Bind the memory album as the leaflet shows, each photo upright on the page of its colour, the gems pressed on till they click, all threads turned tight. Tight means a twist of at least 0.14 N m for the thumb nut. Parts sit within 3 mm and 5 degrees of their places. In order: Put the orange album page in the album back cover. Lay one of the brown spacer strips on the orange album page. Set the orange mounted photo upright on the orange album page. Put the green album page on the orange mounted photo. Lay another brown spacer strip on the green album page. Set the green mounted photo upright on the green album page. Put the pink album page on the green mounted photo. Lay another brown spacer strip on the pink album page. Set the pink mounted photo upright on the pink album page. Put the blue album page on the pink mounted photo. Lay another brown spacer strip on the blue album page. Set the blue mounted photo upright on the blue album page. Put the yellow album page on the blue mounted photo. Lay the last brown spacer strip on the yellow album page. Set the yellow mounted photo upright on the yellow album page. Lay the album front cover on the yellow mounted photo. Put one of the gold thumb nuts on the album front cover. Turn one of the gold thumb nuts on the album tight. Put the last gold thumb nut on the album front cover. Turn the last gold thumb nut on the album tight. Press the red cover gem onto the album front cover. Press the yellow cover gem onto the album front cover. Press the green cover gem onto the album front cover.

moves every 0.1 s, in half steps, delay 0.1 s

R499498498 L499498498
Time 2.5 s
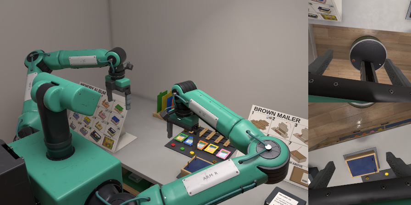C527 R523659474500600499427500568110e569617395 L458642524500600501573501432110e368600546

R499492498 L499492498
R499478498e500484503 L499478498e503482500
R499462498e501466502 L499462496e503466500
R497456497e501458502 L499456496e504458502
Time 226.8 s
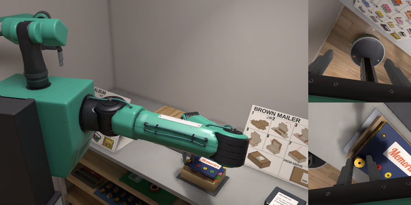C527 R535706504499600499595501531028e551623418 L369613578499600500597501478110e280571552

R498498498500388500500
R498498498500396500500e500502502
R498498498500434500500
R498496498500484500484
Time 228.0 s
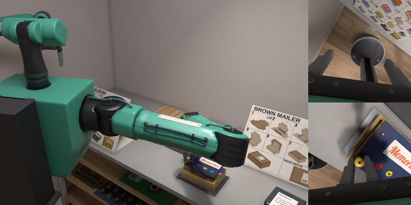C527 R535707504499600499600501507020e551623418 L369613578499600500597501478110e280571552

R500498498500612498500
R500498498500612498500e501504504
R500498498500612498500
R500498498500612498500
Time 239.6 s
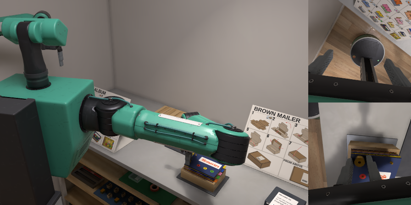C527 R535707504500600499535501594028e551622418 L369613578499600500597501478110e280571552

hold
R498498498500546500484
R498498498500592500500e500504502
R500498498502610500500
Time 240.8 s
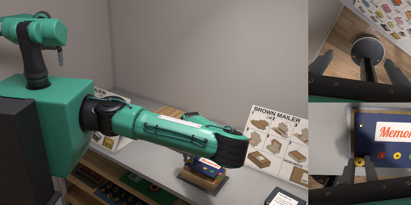C527 R535707504499600499585500448020e551624417 L369613578499600500597501478110e280571552

R500498498500612498500
R500498498500612498500
R500498498500610498500e500504502
R500496498500610498500
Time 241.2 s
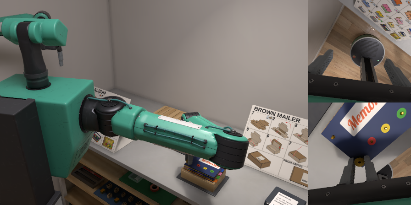C527 R535707504499600499519499402020e551624417 L369613578499600500597501478110e280571552

R500496498500612498500e500506502
R500498498500612498500
R500498498500604500500e500506500
R500498498500568500500
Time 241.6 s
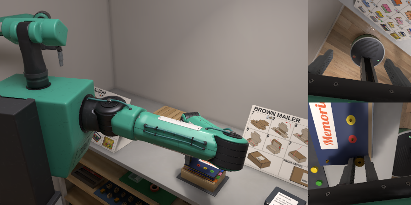C527 R535707504500600499441499419020e550626417 L369613578499600500597501478110e280571552

R498498498500480500500
hold
hold
R498498498500498500490
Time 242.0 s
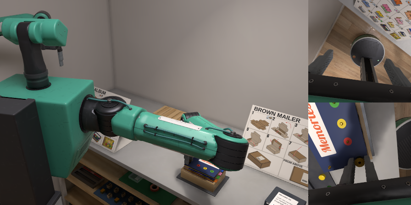C527 R535707504500600499433499426020e550626417 L369613578499600500597501478110e280571552

hold
R498498498500498500510
R498498498500498500508
hold
hold
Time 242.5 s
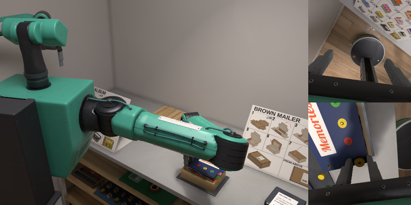C527 R535707504500600499434499425028e550626417 L369613578499600500597501478110e280571552

R498498498500492500500
R498498500500462500500
R500498500500432500500
R500498498500416500500e500502502
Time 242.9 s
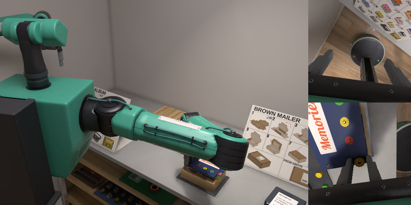C527 R535707504499600499443499418028e551625417 L369613578499600500597501478110e280571552

R498496498500414500500
R498496498502414500500
R498498498500422500500
R498498498500454500500
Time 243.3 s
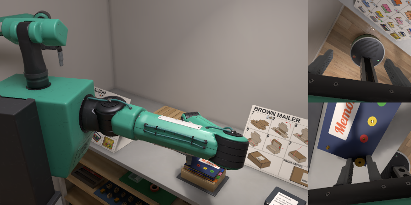C527 R535706504500600499503499400028e551625417 L369613578499600500597501478110e280571552

R498498500500484500500
hold
hold
R498498498500500500484
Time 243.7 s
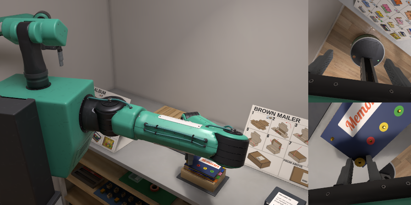C527 R535707504499600499523499403028e551624417 L369613578499600500597501478110e280571552

hold
hold
hold
R500498498502506500500
R500498498502528500500
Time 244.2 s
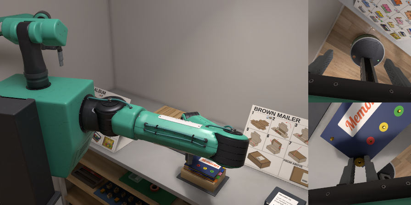C527 R535707504499600499524499403020e551624417 L369613578499600500597501478110e280571552

R500498498500548500500e500504500
R498498498500558498500
R498498498500560498500
R500498498500560500500e500504500
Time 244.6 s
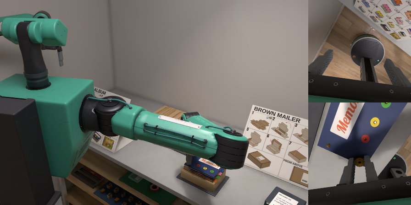C527 R535707504500600499495499400020e551624417 L369613578499600500597501478110e280571552

R500498498500554500500
R498498498500534500500
R498498498
hold
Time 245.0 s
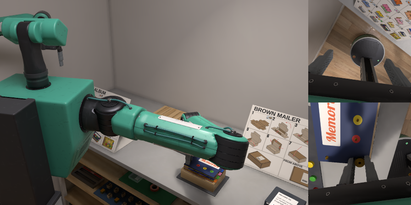C527 R535707504500600499461499408021e551625417 L369613578499600500597501478110e280571552

hold
R498498498500502500510
R498498498500502500509
hold
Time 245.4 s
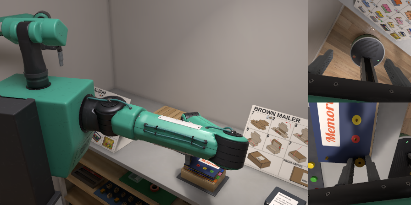C527 R535707504500600499460499408031e551625417 L369613578499600500597501478110e280571552

hold
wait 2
R498486502500496500500
R500474510500492500508
R501466532500482500500
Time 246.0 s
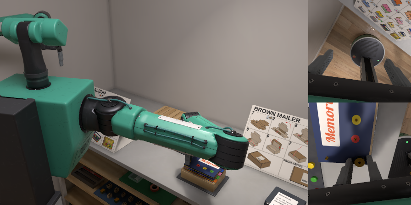C527 R535706504499600499460499408030e551625417 L369613578499600500597501478110e280571552

R501464557500470500500
R503472583500460498500
R505482598502454498500
R505492607502456500500
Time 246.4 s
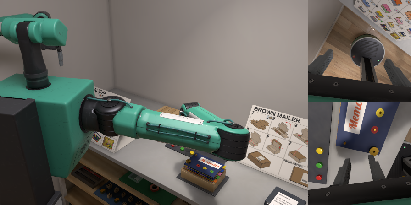C527 R536699516500600499480499402038e555623428 L369613578499600500597501478110e280571552

R505496607500460500500
R505500607500462500500e515478619
R507504606502464500500e506478616
R507508606502466500500e498480618
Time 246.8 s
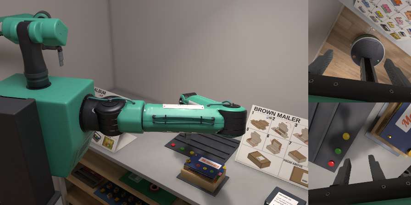C527 R537699539500600499511499401038e560618453 L369613578499600500597501477110e280571552

R506512604502466500500e493490610
R508514604502466500500e487494607
R508518604502466500500e481500608
R508520604502464500500e475506607
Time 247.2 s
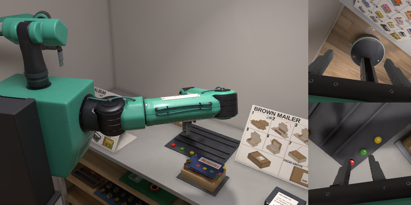C527 R539702562500600499536499407038e558615477 L369613578499600500597501478110e280571552

R510524602502464498500e468512606
R512530599502462498500e462518605
R511534597502458500500
R511538583502460500500
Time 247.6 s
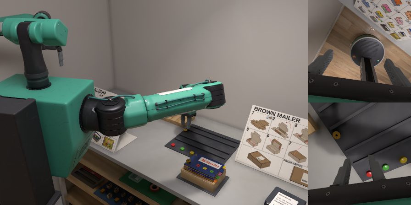C527 R541708585500600499560499420038e551617499 L369613578499600500597501478110e280571552

R510540563502468500500
R506534538502478498500
R503522516502488498500
R503510504
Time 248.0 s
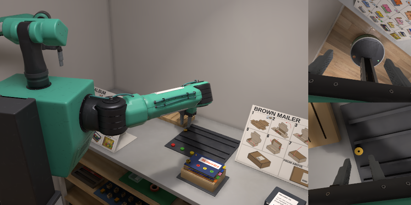C527 R543716600500600499578500437038e543624514 L369613578499600500597501478110e280571552

R502500498502500500500
hold
R500498498
R500500498500500500496
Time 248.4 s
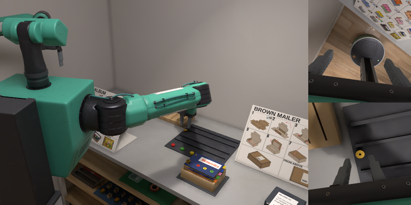C527 R543718600500600500579500438038e543625514 L369613578499600500597501478110e280571552

R500508498
R500520498
R500530498
R500536498
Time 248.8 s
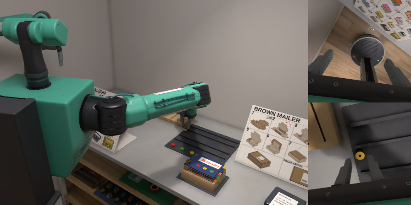C527 R543720600500600500579500439034e542626515 L369613578499600500597501478110e280571552

R500528498
R498516498
R500504498
hold
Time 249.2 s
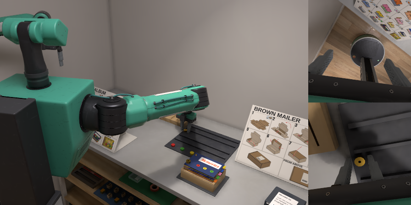C527 R543726600500600500579500438034e541630516 L369613578499600500597501478110e280571552

hold
R498498498500500500479
hold
hold
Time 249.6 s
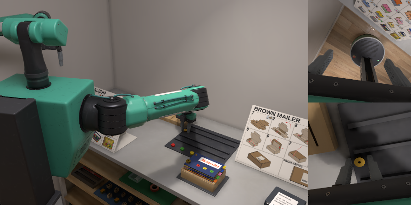C527 R543727600500600500579500438021e541630516 L369613578499600500597501478110e280571552

hold
hold
R500496498500500500490
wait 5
R499498496
hold
hold
hold
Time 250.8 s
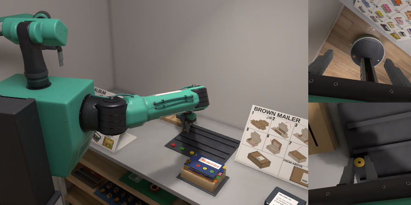C527 R543727600500600500579500438020e541630516 L369613578499600500597501478110e280571552

R499486496
R499472492502496500500
R500454476502484500500
R499442458500468500500
R502438435498454500500
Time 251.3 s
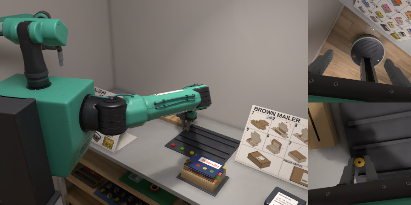C527 R543722598500600501582500443020e544627512 L369613578499600500597501478110e280571552

R501440419498442500500e539464427
R500446409500436500500e539468415
R499448407500434500500e533476412
R501452405498436500500e528482408
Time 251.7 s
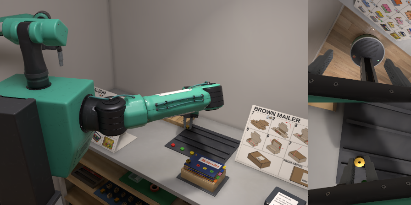C527 R544709582500600501598500479020e553619496 L369613578499600500597501478110e280571552

R500456401498436500500e523490405
R500460401498436500500e519496402
R500464399498436500500e513498401
R500468397498436500500
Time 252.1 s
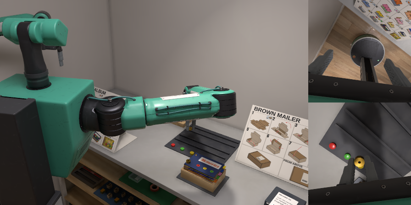C527 R545700562500600501596500527020e559616474 L369613578499600500597501478110e280571552

R500472397498436500500
R502476396498436500500
R501480394498436500500
R502488396498438500500
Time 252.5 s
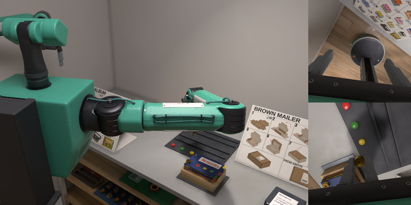C527 R545694540499600500574500568020e559618451 L369613578499600500597501478110e280571552

R501496405498444500500
R502508425498456500500
R500516449498470500500
R500514474
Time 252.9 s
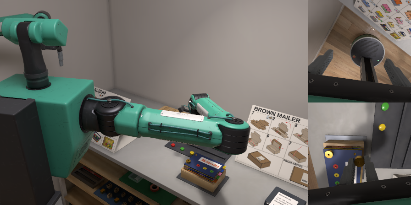C527 R546693521499600500541501591020e556622430 L369613578499600500597501478110e280571552

R499510492
R498504498500500500500
hold
hold
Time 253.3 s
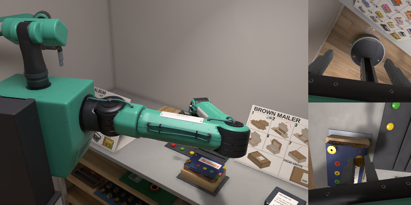C527 R546696518499600499535502594020e555623428 L369613578499600500597501478110e280571552

hold
hold
hold
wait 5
R498508498
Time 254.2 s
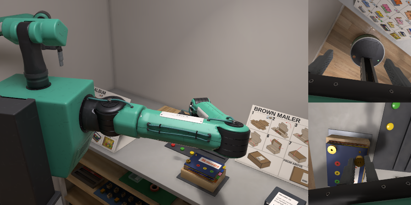C527 R546696518499600499535501594020e555623428 L369613578499600500597501478110e280571552

R498518498500500498500
R498530498
R500538500
R500534498500500498500
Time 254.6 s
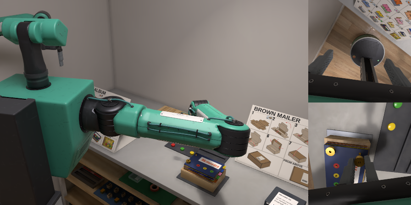C527 R546700518500600499535502594020e555622429 L369613578499600500597501478110e280571552

R498522498
R498512498
R498508498
R498504498
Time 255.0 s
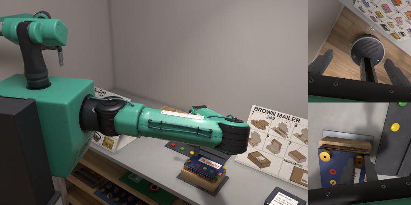C527 R546706518500600498535502594020e556622431 L369613578499600500597501478110e280571552

hold
hold
R500502498500512500500
R500502498500526500500
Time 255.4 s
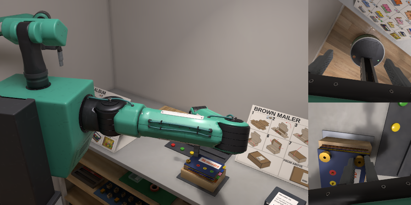C527 R546707518500600498536501593020e556622431 L369613578499600500597501478110e280571552

R500502498500546500500
R500502498502564500500e498504500
R500502498502576498500
R500502498500578498500
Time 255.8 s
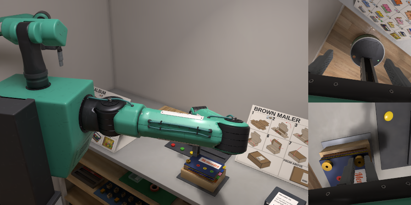C527 R546707518500600499568501574020e556622431 L369613578499600500597501478110e280571552

R500502498500570500500
R500502498502556500500
R500502498502536498500
R500502498500518498510
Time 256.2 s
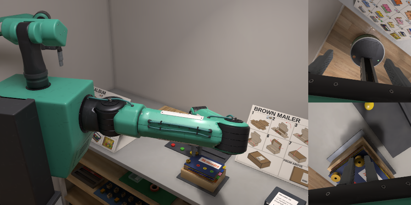C527 R546707517500600499593501536020e556622431 L369613578499600500597501478110e280571552

R500502498500508500508
hold
hold
hold
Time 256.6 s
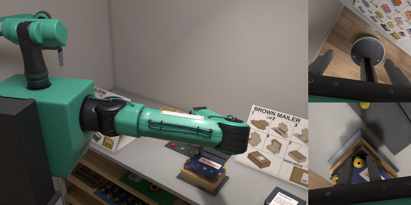C527 R546707517500600498595501531028e556622431 L369613578499600500597501478110e280571552

R498498498500496498500
R498498498500490498500
R498498500500474500500
R498498500500456502500e498506500
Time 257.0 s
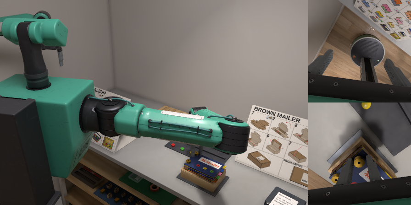C527 R546707517501600498593500536028e556622431 L369613578499600500597501478110e280571552

R496498499500436500500
R498496498500426500500
R498496498500424500500
R496498501500430500500
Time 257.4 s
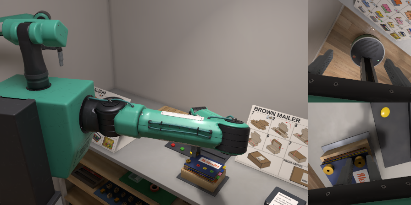C527 R546707517500600499566501575028e556623431 L369613578499600500597501478110e280571552

R496498501500446500500
R498498500500464500500
R498498498500482500500
R498498498
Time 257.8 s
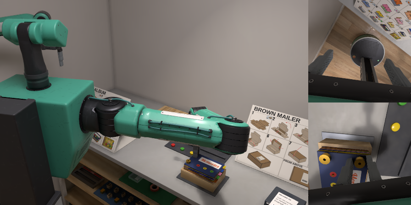C527 R546707518500600499536501593028e556622431 L369613578499600500597501478110e280571552

hold
hold
R498494498
R500492498500508500483
R500494498500546500500
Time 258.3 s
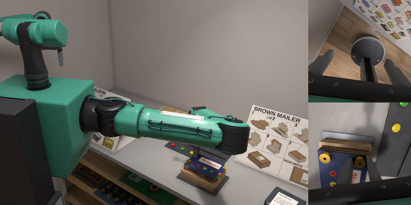C527 R546707518500600499536501593028e556622431 L369613578499600500597501478110e280571552

R498496498500586500500
R498496498500606498500
R498496498502612498500e500506502 Le503500504
R498496498502612498500
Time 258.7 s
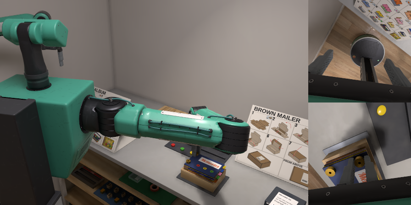C527 R546707518500600498584501555020e556622431 L369613578499600500597501478110e280571552

R500496500502612500500
R500498498500612500500
R500498498500612498500
R500498498500612498500
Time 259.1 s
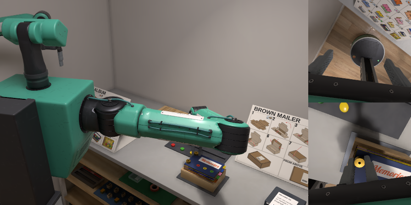C527 R546707518499600498597500475020e556622431 L369613578499600500597501478110e280571552

R500496498500612498500e498504500
R500496498500612498500
R500496498500610498500
R500498498499610496500
